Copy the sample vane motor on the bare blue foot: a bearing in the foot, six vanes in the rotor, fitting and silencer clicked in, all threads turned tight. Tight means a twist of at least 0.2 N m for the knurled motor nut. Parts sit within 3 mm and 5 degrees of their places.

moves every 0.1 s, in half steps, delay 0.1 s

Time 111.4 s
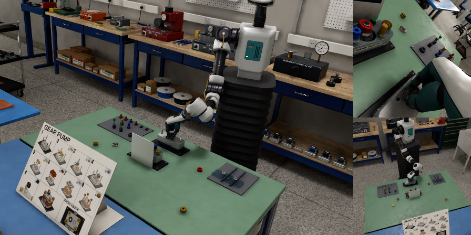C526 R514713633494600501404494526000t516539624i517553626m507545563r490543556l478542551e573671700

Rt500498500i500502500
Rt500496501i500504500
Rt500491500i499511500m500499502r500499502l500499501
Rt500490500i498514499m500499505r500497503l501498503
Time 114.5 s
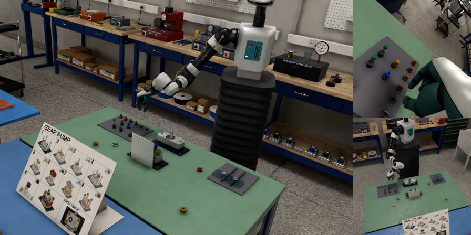C526 R470700681499600500416499554006t515532624i515562625m507544574r490540566l478539560e532666736

R464570545499514498500
R480564523500510500500
R493556508
R501542502
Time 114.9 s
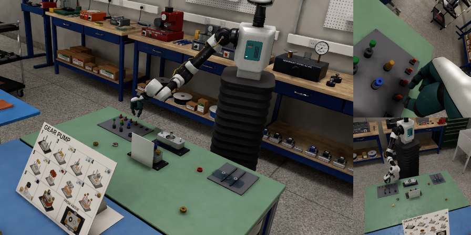C526 R463713689500600500421500561006t515532624i515562625m507544574r490540566l478539560e529664741

R504522499500500500500
R503506500
hold
hold
R503500500500498500500
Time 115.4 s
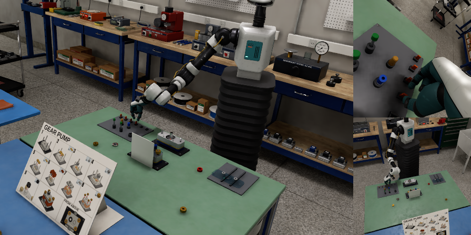C526 R463718689500600500421500561006t515532624i515562625m507544574r490540566l478539560e531666740

R503506500
R504516499500498500500
R504522499
R503518500
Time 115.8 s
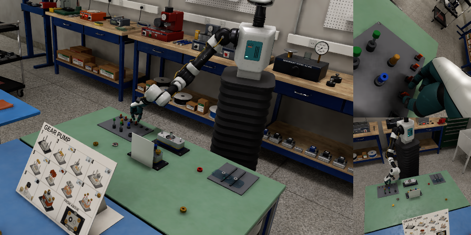C526 R464720689500600500420500560006t515532624i515562625m507544574r490540566l478539560e532666740

R500508500
hold
R503498500
hold
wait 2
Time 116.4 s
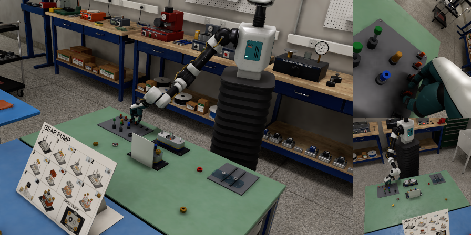C526 R463722689500600500420500560006t515532624i515562625m507544574r490540566l478539560e533667739

Rt500504500i500496500
hold
hold
Rt500504500i501496500
Ri501496500
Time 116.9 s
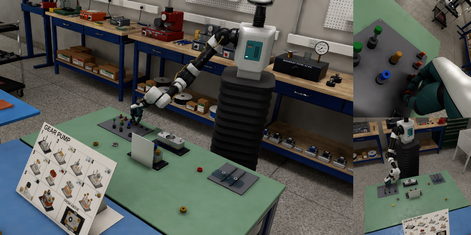C526 R464722689500600500420500560001t515535624i516559625m507544574r490540566l478539560e533667739

Rt500504500i501496500
Rt500504500i500496500
Rt500504500i500496500
Rt500502499i500497499
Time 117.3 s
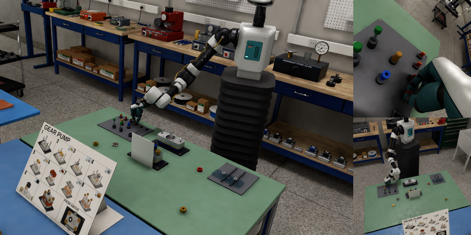C526 R464722689500600500420500560000t515538624i516555626m507544574r490540566l478539560e533667739

Rt500506497i501493497m500500497r500500498l501501498
R502496499t501508497i502492497r500500497
R502488499t501509497m500500497l501501497
R503480500m500500497r500500497
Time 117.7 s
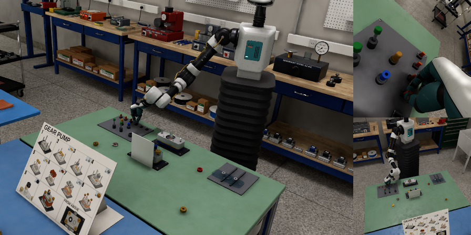C526 R464722689500600500420500560000t515539624i516554625m507544572r490540564l479539558e533667739

R503474500i501492497m500500497r500500497l500500498
R503474500m500500497r500500497l500500498
R502480499
R501490502m500500497r500500497l500501498
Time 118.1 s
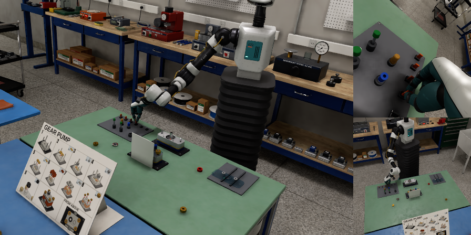C526 R464719689500600499420500560000t515540624i517554625m507544569r490540561l479540556e532666740

hold
Rm500500497r500501497l500501498
hold
R506484495501492502500m500501497l500501498
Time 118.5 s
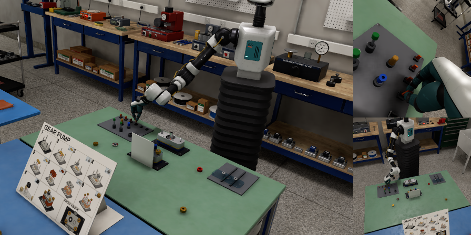C526 R464718689500600500420500560000t515540624i517554625m507544565r490541558l479541553e531666740

R512462489501478502500r499501499
R526442475501462502500
R545432456501448502500
R567438435501438502500r500502499l500500499
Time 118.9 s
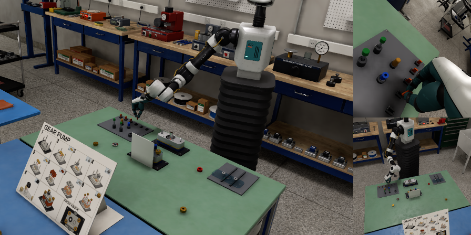C526 R466711686499600500411499546000t515540624i517554625m507545563r490541557l478542552e530665744

R585448417500430503500
R594460405500426503500
R597470400501424504500
R599480399500422503500
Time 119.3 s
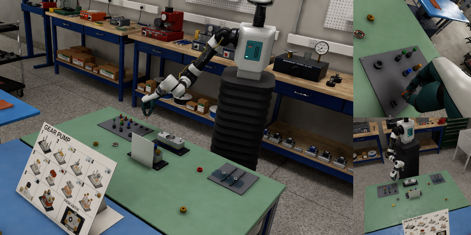C526 R480702673498600500400498508000t515540624i517554625m507545563r490543556l478542551e536669745

R597488400498424504500
R595496404498424504500
R591504407498428504500
R580514420497436502500
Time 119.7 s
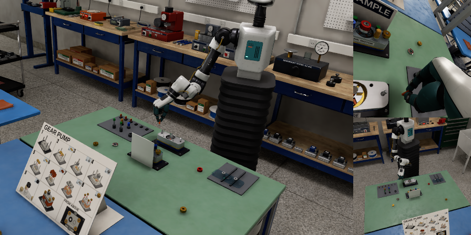C526 R500700651495600498412495454000t515540624i517554625m507545563r490543556l478542551e550676737

R565522434497446500500
R543532458497462500500
R522542479
R508538497500494500500
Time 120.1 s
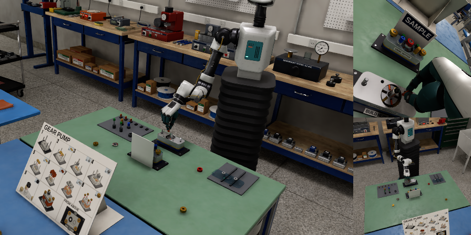C526 R511705639495600495431493428000t515540624i517554625m507545563r490543556l478542551e559679731

hold
R501504502
hold
hold
hold
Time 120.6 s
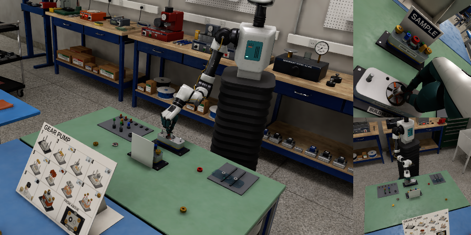C526 R511709639496600495432493427000t515540624i517554625m507545563r490543556l478542551e561679732

hold
R503498500497502500500
R504502499496506498500
R504506499
R503508498
R502508499
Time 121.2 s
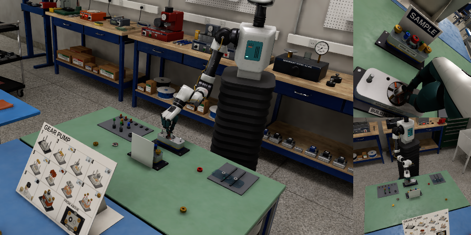C526 R512710639496600494430493429000t515540624i517554625m507545563r490543556l478542551e561680732

R502510499
R501510502
R501510502
Rt502508498
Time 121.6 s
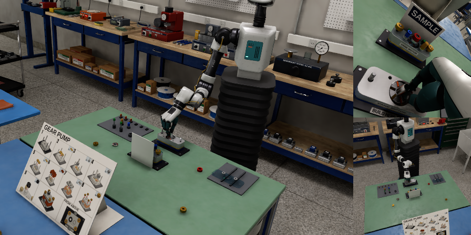C526 R511712639496600494430493429000t515540624i517554625m507545563r490543556l478542551e562680732

hold
hold
Rt501504499i500496499
Rt500499500i500499500
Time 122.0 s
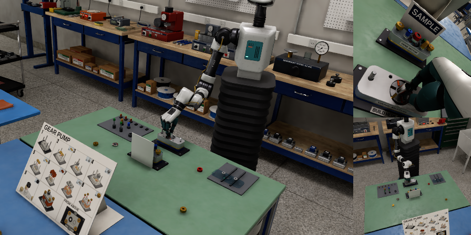C526 R511713639496600493430493429000t515540624i517554625m507545563r490543556l478542551e562680732

Rt500497500i500502500
Rt500495500i500503500
Rt500493500i499506499m500500502r500499502l500499501
Rt500491500i499506499m500497504r500497504l501497503
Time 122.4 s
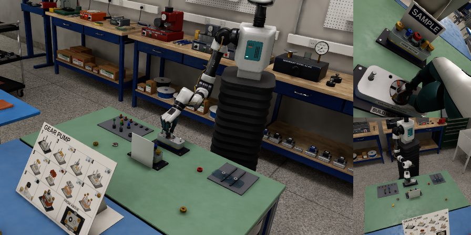C526 R511713639496600494430493429000t515538624i517556626m507545563r490543556l478542551e562680732

Rt500491501i499504500m500500505r500499505l500499504
Rt499492501m500498506r500499503l501499503
Rm499500507r500501504l501500506
Rt500495501
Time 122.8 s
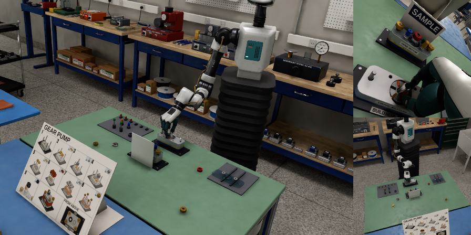C526 R511713639496600494430493429006t515532624i516562625m507544567r490541560l478540554e562680732

Rt500497501m500501503r500501503
Rm500501502r500500502
R503500500t500498501
R503496500r500499501
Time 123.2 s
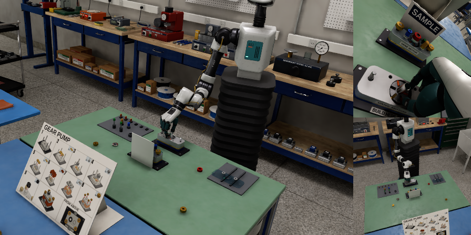C526 R511713639496600494430493429008t515529624i516562626m506544574r490542564l479539559e562680732

R500474503500506500500t500499500r500499501
R490450507500514500500
R461442532500532500500t500502500r500499501
R429454563502550499500t500503500
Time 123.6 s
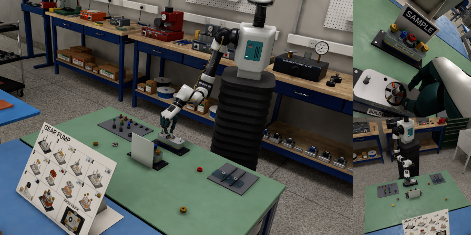C526 R510707640496600494426493433009t515528625i516562626m506544574r490541565l479539559e561680732

R407474589503564498500
R397484599503572498500
R393494605503576498500
R393500605503576498500
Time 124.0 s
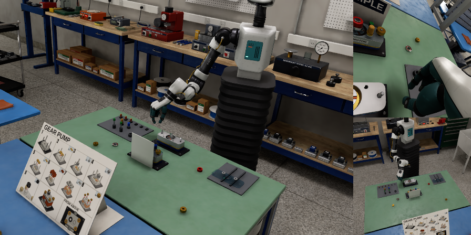C526 R492703657496600497405495470007t515531625i516562626m506544574r490540566l479539559e548676738

R393506607503576498500
R395514606502576496500
R399520603500574497500
R406528598500572497500
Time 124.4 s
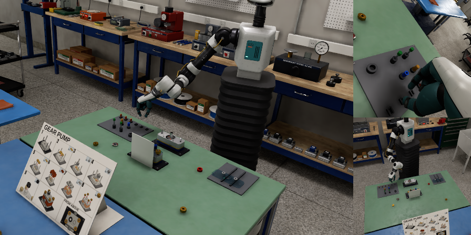C526 R472705677498600499402498519006t515531625i516562626m506544574r490540566l479539559e533667746

R422534583500562497500
R442538566500550497500
R464540545502536499500
R479540528500526500500
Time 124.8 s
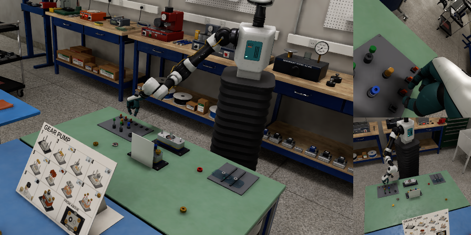C526 R457713693500600499417500555006t515531625i516562626m506544574r490540566l479539559e526661746

R492526513500516500500
hold
hold
hold
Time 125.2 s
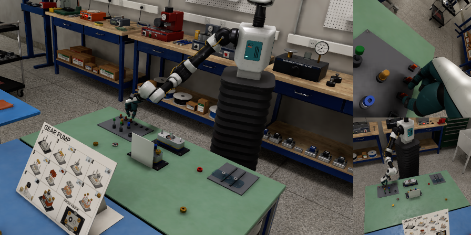C526 R455718695500600500422501563006t515531625i516562626m506544574r490540566l479539559e526662743

hold
R503502500501496502500
R503508500501494502500
R503518500
R503520500500498500500
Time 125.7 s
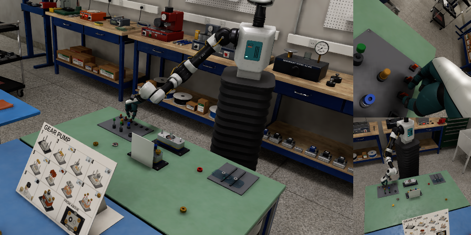C526 R455719695500600500421500561006t515531625i516562626m506544574r490540566l479539559e527662743

R504518499
R502508499
R502502499
hold
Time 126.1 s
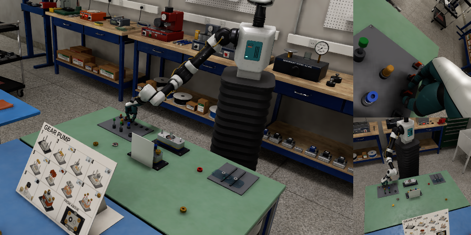C526 R455722695500600500420500561006t515531625i516562626m506544574r490540566l479539559e528663742

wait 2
Rt500506500i500495500
hold
Rt500506500i501494500
Rt500506500i501494500
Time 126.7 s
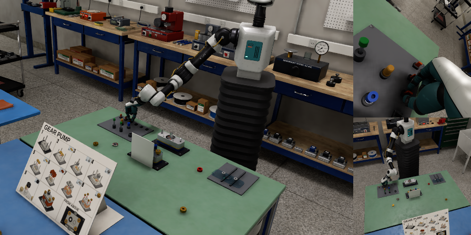C526 R455722695500600500420500561001t515535625i516559626m506544574r490540566l479539559e528663742

Rt500505500i501494500
hold
Rt501505498i501495498m500500499r500500499
Rt501509496i501491496m500500497r500500497l500500497
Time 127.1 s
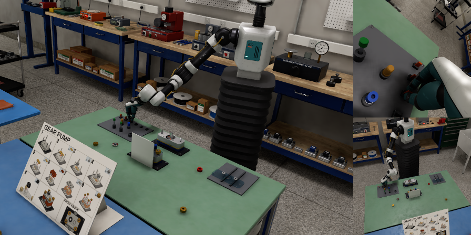C526 R455722695500600500420500561000t515539625i516555627m506544574r490540566l479539559e528663742

R501492502
R503484500t501511497i502489497m500500497r500500497
R503474500m500500497r500500497l501501498
R503472500m500500497l501501498
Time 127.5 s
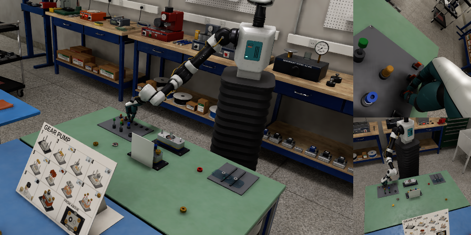C526 R455722695500600500420500561000t515540624i516554626m506544571r490540563l479539557e528663742

R502478499i501489496m500500497r500500497l501501498
R502488499m500500497r500500497l500500498
hold
Rm500500497r500501497l500500498
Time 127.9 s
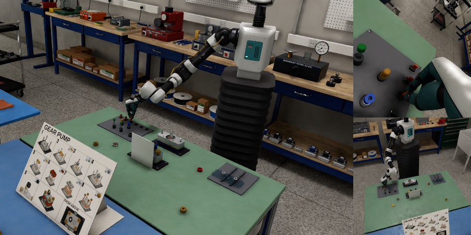C526 R455718695500600500420500561000t515539625i516553626m506544567r490540560l479541554e527662743

R503496500
R503490500500498500500m500500497l500501498
R506468498500488500500
R511440492500476500500m500501498r499501499
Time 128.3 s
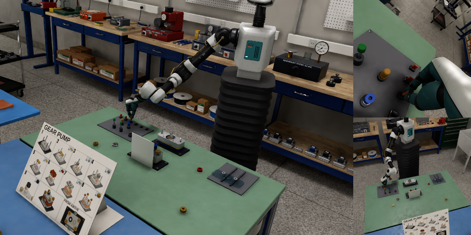C526 R455718695500600500420500560000t514540625i516554626m506544564r490541557l479541552e527662744

R530416473500464503500
R548404454500454503500
R573408433501446502500r500502499
R588416417500442500500
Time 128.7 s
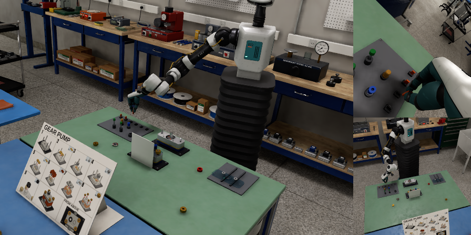C526 R460704691498600500409499542000t514540625i516554626m506545562r490542556l478541551e522657752

R598434404500440500500
R602448399498440501500
R607462395500440503500
R609470396500440503500
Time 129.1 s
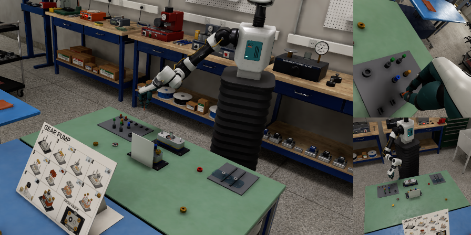C526 R475692676498600499400498509000t514540625i516554626m506545562r490543556l478541551e527662749

R611480395498438501500
R608488394498438501500
R608498394498440501500
R606508398498442501500
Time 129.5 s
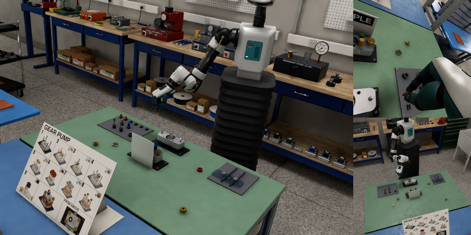C526 R498687654497600497407496464000t514540625i516554626m506545562r490543556l478541551e546674733

R596532411498446501500
R575556429498454501500
R544576459498470501500
R518582487t503511496
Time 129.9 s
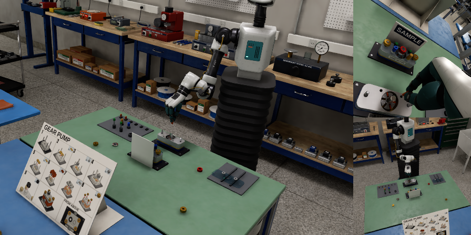C526 R516692636497600496425496434000t514540625i516553626m506545562r490543556l478541551e564678721

R503576500
R501562504
R501534502
R502514503
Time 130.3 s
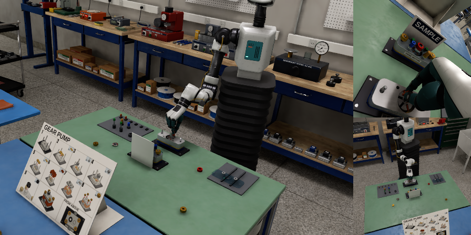C526 R518707634497600496429495430000t515540625i516554626m506545562r490543556l478541551e568680724

hold
hold
hold
R500498500
R500500500497504500500
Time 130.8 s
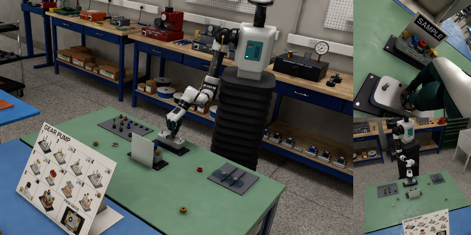C526 R518709634497600495429495430000t515540625i516554626m506545562r490543556l478541551e568680725

R501502502
R503506500
R503510500
R503510500
